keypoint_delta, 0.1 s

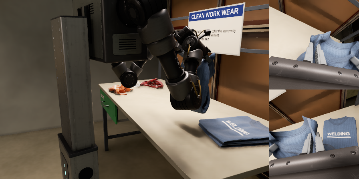R 370 127 1099, 68 57 47, 44 20 -88, 9. L 303 126 1246, 78 58 25, 43 -19 -88, 8. Base. Camera 1340, 0 24 97, 100 1 0

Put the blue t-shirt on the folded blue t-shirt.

R499499500502501495498499503 L498499500499502504503500496 B499500442
